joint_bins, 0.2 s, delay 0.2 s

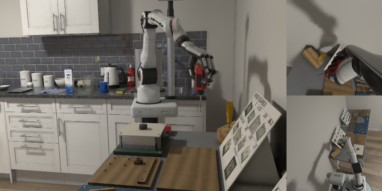R joints -16 6 100 18 54 -79, 592 261 294, 10 -2 -99, 47 88 3, 35, tips 29 41 176, 30 98 179, 5 96 178, -18 89 173, -39 124 156. Torso joints 546. Base. Camera 1970 43 471, -98 -4 -17, -4 100 -2

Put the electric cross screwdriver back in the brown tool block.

105 131 129 109 111 175 36 128 128 128 128 128 128 128 128 128 128 128 128 128 128 128 128 128 128 128
